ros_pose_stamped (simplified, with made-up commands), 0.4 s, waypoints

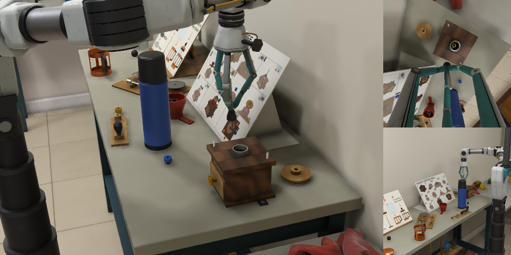R 516 -387 211, 0 0 -100, -96 26 0, 2, tips 0 -6 199, 7 4 200, -7 4 199. Base. Camera -61 -1370 733, 38 80 -46, 89 -45 -4
pose: {position: {x: 0.5161, y: -0.3875, z: 0.2105}, orientation: {x: -0.607, y: 0.795, z: 0.000, w: 0.001}}
gripper: {position: 0.0019}
thumb: {thumb_x: 0.0000, thumb_y: -0.0061, thumb_z: 0.1987}
index: {index_x: 0.0073, index_y: 0.0038, index_z: 0.1999}
middle: {middle_x: -0.0067, middle_y: 0.0037, middle_z: 0.1994}
base: {forward: 0.0000, left: 0.0000, turn_left: 0.000}

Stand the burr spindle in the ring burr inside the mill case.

pose: {position: {x: 0.5012, y: -0.4521, z: 0.1927}, orientation: {x: -0.607, y: 0.795, z: -0.001, w: -0.001}}
gripper: {position: 0.0087}
thumb: {thumb_x: 0.0000, thumb_y: 0.0041, thumb_z: 0.1952}
index: {index_x: -0.0137, index_y: -0.0062, index_z: 0.1899}
middle: {middle_x: 0.0130, middle_y: -0.0038, middle_z: 0.1914}
base: {forward: 0.0000, left: -0.0001, turn_left: 0.000}
